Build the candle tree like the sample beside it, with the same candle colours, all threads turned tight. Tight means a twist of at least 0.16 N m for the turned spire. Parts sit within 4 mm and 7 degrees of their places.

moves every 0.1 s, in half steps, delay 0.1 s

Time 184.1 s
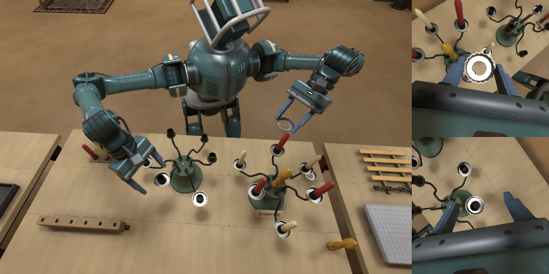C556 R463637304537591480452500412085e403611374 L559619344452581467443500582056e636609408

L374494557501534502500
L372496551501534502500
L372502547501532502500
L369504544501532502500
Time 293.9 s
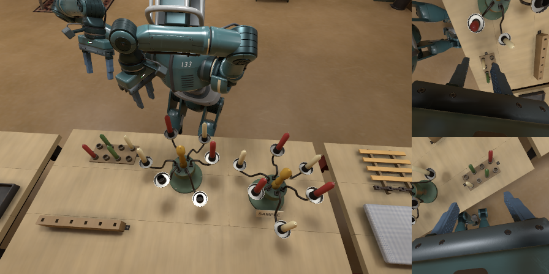C556 R397619401484590461408500538086e351591472 L448617365500600500445500416042e519573376

B506463500
B506465500
B506467500
B506469500
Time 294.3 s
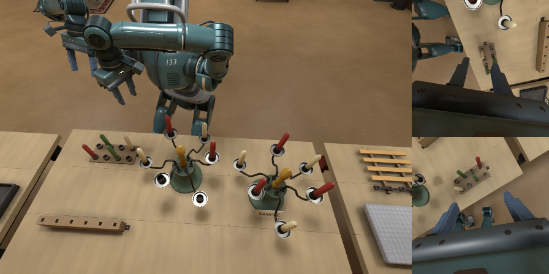C556 R381619404484590461408500538086e335591475 L432617368500600500445500416042e504573380

B505471500
B504472500
B504474500
B504478500
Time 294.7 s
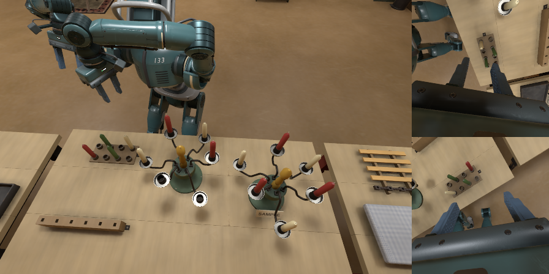C556 R370619406484590461408500538086e326591477 L421617370500600500445500416042e495573382

B504481500
B503483500
B502485500
B502489500
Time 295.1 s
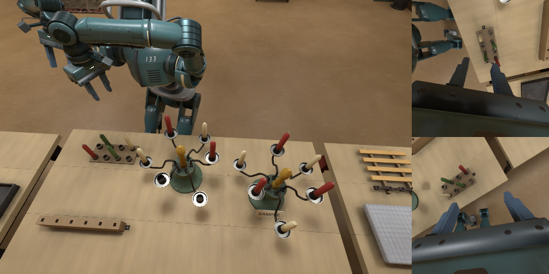C556 R361619408484590461408500538086e317591479 L412617372500600500445500416042e486573384

B502492500
L502500499 B501495500
hold
hold
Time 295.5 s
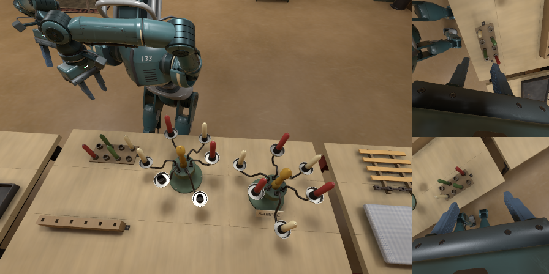C556 R357620409484591461408500538086e314591480 L408617373500600500445500416042e482573385

hold
hold
hold
hold
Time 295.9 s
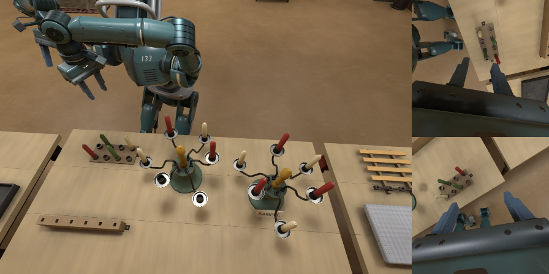C556 R358619409484590461408500538086e314591480 L409617373500600500445500416042e482573385

hold
L500520500
L500546500
L501582497
L501610497
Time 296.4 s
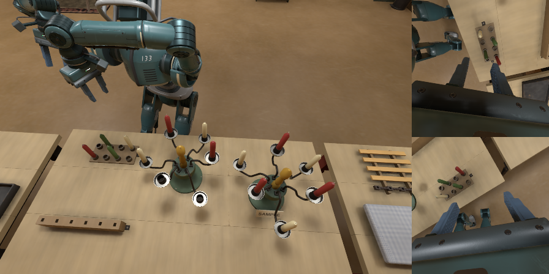C556 R358619409484590461408500538086e314591480 L409621374500600500445500416042e483574383

L501626497
L499628498
L499626498
L502624499
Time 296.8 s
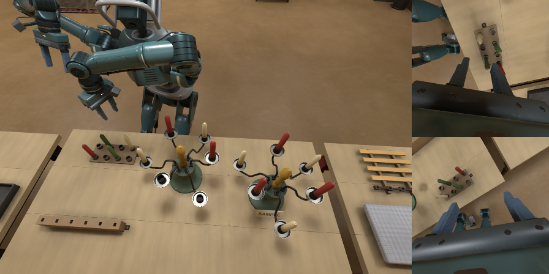C556 R358619409484590461408500538086e314591480 L409647373500600500445500416042e483581377

L502610499
L500594500e476524482
L499564498
L500540500
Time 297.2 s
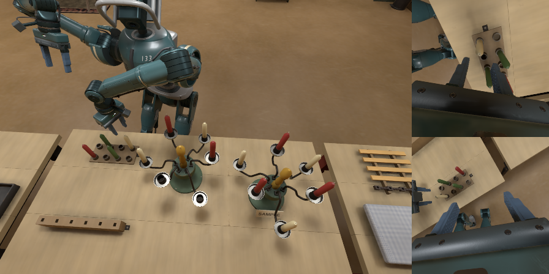C556 R358619409484590461408500538086e314590480 L409671373500600500445500416042e479587371

L500518500
hold
L500500500
hold
L500504500
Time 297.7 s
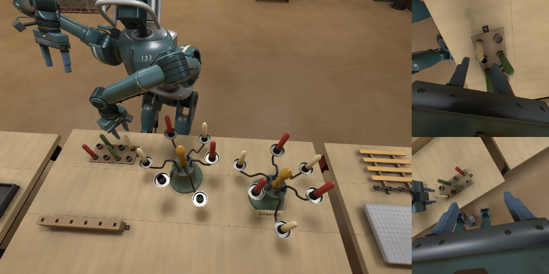C556 R358619409484590461408500538086e314590480 L409676373500600500445500416042e477589370

L502524499
L503546501
L503560503
L503560503500502500496
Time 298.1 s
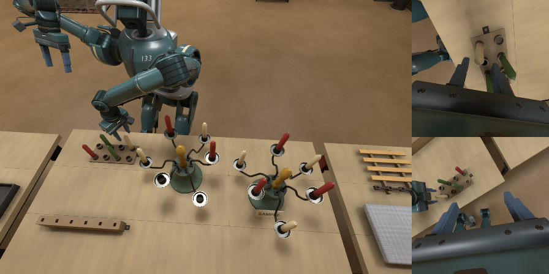C556 R358619409484590461408500538086e314590480 L409681373500600500445500416042e476591369

L503552501
L500540500500500500462
L500526500
L500514500
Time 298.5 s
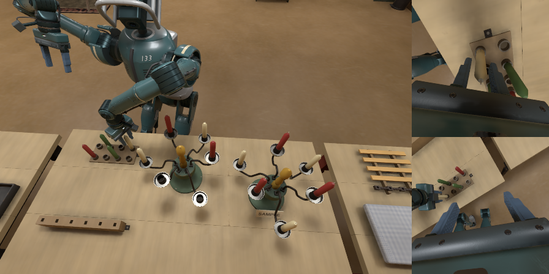C556 R358619409484590461408500538086e314590480 L410693373500600500445500417025e472596366

hold
hold
hold
L502476499
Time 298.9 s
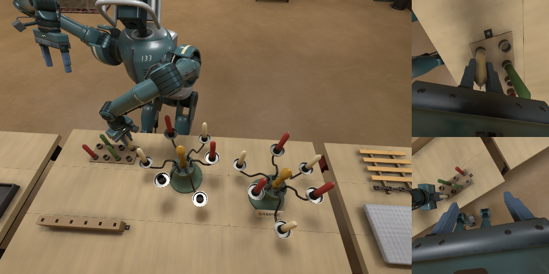C556 R358619409484590461408500538086e314590480 L410694373500600500445500417019e472596366

L500448494
L492434469500494500500
L487442441500488500500
L497450411500480500500
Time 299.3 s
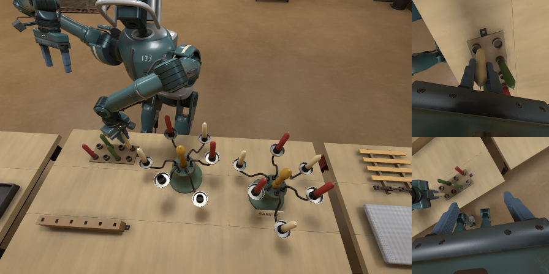C556 R358619409484590461408500538086e314590480 L408682367500600500448500414019e476593368

L515456391500472500500
L536458385500466500500
L549458386499462498500
L560458390497460499500
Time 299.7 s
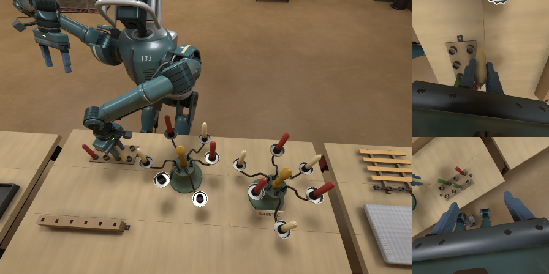C556 R358619409484590461408500538086e314590480 L413674346500600501467501406019e480594366

L567460398498460501500
L575460403500458500500e540518493
L581462407499458498500
L587464411499458498500e536524492
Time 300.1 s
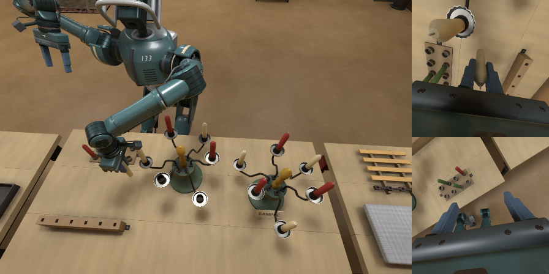C556 R358620409484590461408500538086e314591480 L428665324500600501497501400019e488597365

L590462417500458500500e532522494
L596464423500458500500
L599464430499460498500
L606466436499460498500e525516497
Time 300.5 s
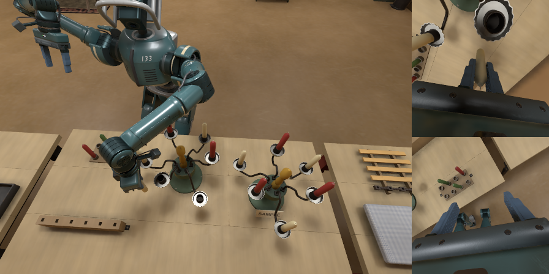C556 R358619409484590461408500538086e314591480 L447657306500600501528501404019e495601364

L611470445500460500500e526518496
L618474455500460500500
L617478469499464498500
L609486487499470498500
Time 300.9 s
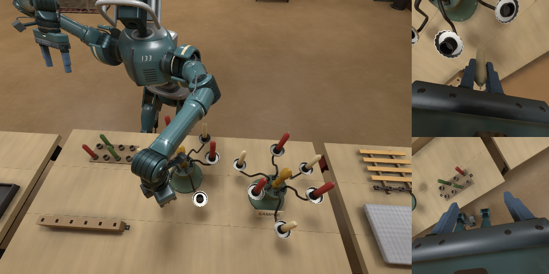C556 R358619409484590461408500538086e314590480 L475650294500600501557501418019e502604364

L590498503500478500500
L560512510500488500500
L532520511499494498500
L512514508
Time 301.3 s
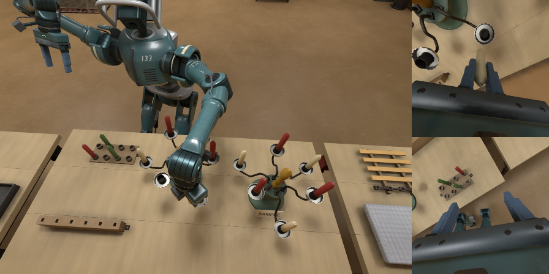C556 R358619409484590461408500538086e314590480 L489652296500600500566500425019e512605367

L503504503
hold
hold
L510500509
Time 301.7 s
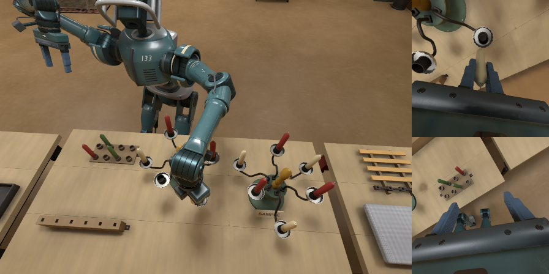C556 R358619409484590461408500538086e314590480 L489652296500600500566500425019e513605367

L523502519
L528504521
L522508517
L513514510e522514506
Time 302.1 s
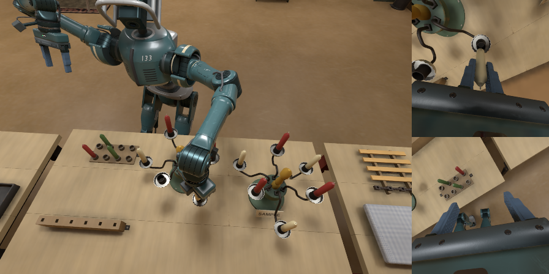C556 R358619409484590461408500538086e314590480 L494653300500600500566500425019e518605370

L503522503e513520499
L500526500e507520497
L500526500e508516499
L500516500
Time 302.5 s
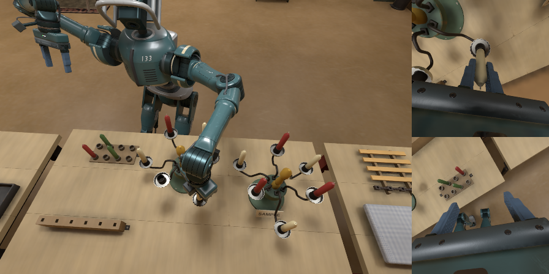C556 R358619409484590461408500538086e314591480 L495658300500600500566500425019e522609370

L500508500
hold
hold
L500520500
L500536500
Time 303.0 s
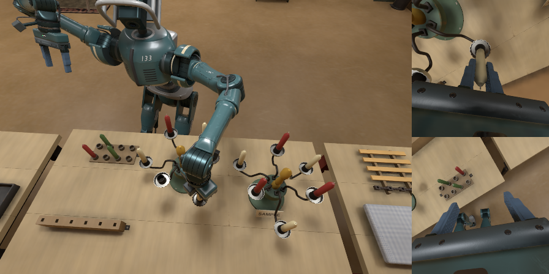C556 R358619409484590461408500538086e314591480 L495658300500600500566500425019e522609370

L500540500
L500536500
L500524500
hold
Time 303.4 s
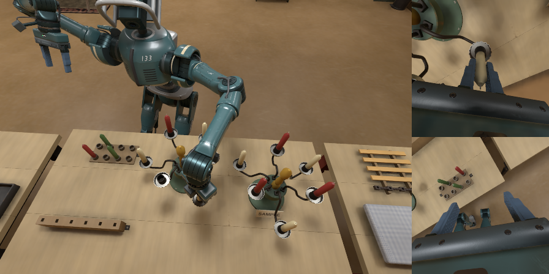C556 R358619409484590461408500538086e314591480 L495664300500600499566499425019e523611370

hold
L500516500502500499515
hold
hold
